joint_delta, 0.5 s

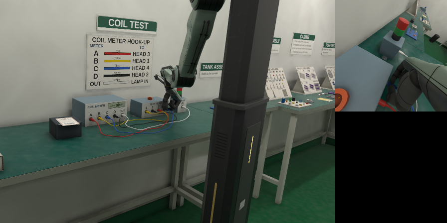R joints 40 27 64 -17 -76 68, 541 -434 36, 19 22 -96, -22 -94 -26, 0, tips 20 43 128, 25 66 131, 8 54 76, -13 52 68. Torso joints 781. Base. Camera -567 1073 510, 57 -78 -25, -79 -60 8

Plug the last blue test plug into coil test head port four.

R496518468498514503500t505516491i503484490m500499501r500500500 B500500500
